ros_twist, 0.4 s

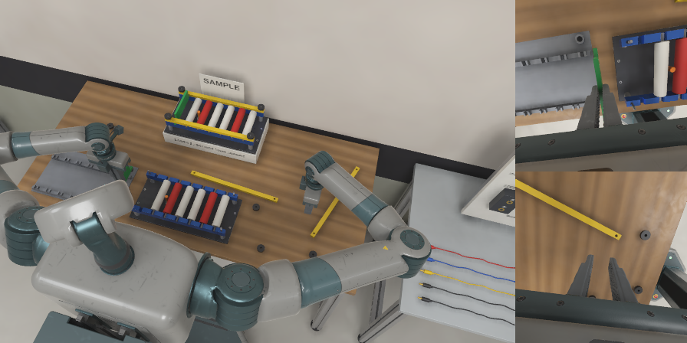R 534 -335 937, 0 0 -100, -100 0 0, 30. L 452 335 921, 0 0 -100, 0 -100 0, 7. Base. Camera -144 -332 2235, 50 13 -86, 28 -96 1

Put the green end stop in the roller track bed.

right_twist: {linear: {x: 0.001, y: -0.001, z: -0.001}, angular: {x: 0.00, y: 0.00, z: 0.00}}
right_gripper: {position: 0.030}
left_twist: {linear: {x: 0.016, y: -0.176, z: 0.051}, angular: {x: 0.00, y: 0.00, z: 0.00}}
left_gripper: {position: 0.000}
cmd_vel: {linear: {x: 0.000, y: 0.000}, angular: {z: 0.000}}
